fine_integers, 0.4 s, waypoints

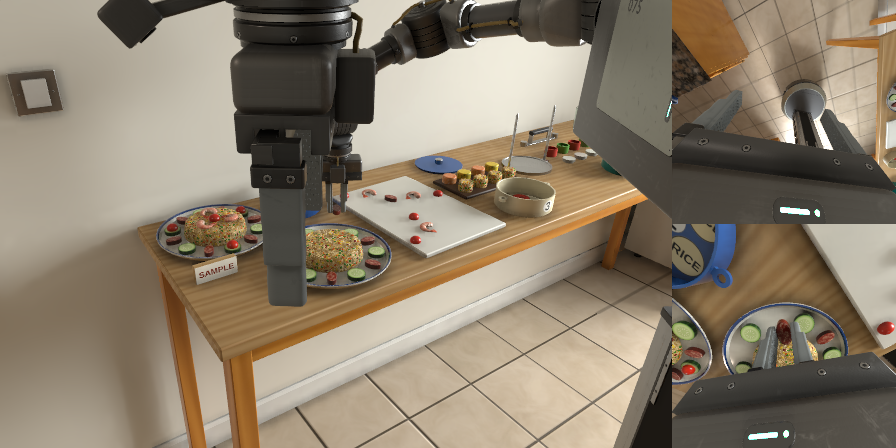R 526 -428 75, -1 0 -100, -99 -12 1, 19. L 515 370 441, 0 0 -100, 0 -100 0, 110. Camera 477 669 604, 4 -89 -46, -100 -5 1
52636,-42819,7519,23489,-20807,-90,1943,51460,36978,44081,31415,-3,-6,11000

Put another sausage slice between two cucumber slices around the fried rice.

54327,-41824,6805,23293,-21102,-1,1773,51425,36942,44099,31410,-2,-8,11000
